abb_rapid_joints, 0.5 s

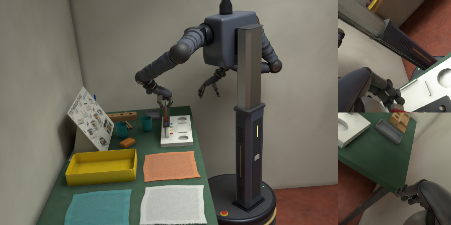R joints -21 29 -40 133 4 -61 4, 249 -60 79, 0 0 -100, 71 70 0, 96, tips 15 -12 123, 21 106 124, 4 106 125, -13 107 122, -28 104 102. L joints 87 126 -121 120 112 -79 -140, 120 420 183, 15 -14 -98, 52 86 -4, 6, tips 15 -34 124, 24 -58 126, 6 -51 125, -10 -42 60, -22 -40 54. Torso joints 830. Base. Camera -1300 1572 906, 71 -59 -38, -66 -75 -7
T_ROB_R: MoveAbsJ [-21.0,29.2,-40.0,132.9,4.3,-61.2,4.3], vmax, fine, tool0;
T_ROB_R: g_MoveTo 96.0;
T_ROB_R: Set_thumb [15.0,-12.0,123.1];
T_ROB_R: Set_index [21.1,105.7,124.2];
T_ROB_R: Set_middle [4.0,106.3,125.3];
T_ROB_R: Set_ring [-12.5,106.7,121.6];
T_ROB_R: Set_little [-28.1,104.4,102.2];
T_ROB_L: MoveAbsJ [87.5,126.2,-121.0,120.5,112.2,-79.3,-140.5], vmax, fine, tool0;
T_ROB_L: g_MoveTo 5.8;
T_ROB_L: Set_thumb [15.4,-33.9,124.5];
T_ROB_L: Set_index [24.5,-57.9,125.9];
T_ROB_L: Set_middle [5.8,-51.4,124.9];
T_ROB_L: Set_ring [-10.3,-41.7,60.0];
T_ROB_L: Set_little [-21.7,-40.5,54.5];
Set_torso [829.8];
Set_base [0.0,0.0,0.0];

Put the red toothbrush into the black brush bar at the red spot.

T_ROB_L: MoveAbsJ [87.7,125.5,-122.4,119.8,111.9,-78.2,-141.0], vmax, fine, tool0;
T_ROB_L: g_MoveTo 0.0;
T_ROB_L: Set_thumb [16.4,-36.9,124.5];
T_ROB_L: Set_index [23.5,-54.9,124.9];
T_ROB_L: Set_middle [5.8,-50.9,124.3];
T_ROB_L: Set_ring [-10.5,-41.9,59.2];
T_ROB_L: Set_little [-21.0,-40.4,54.1];
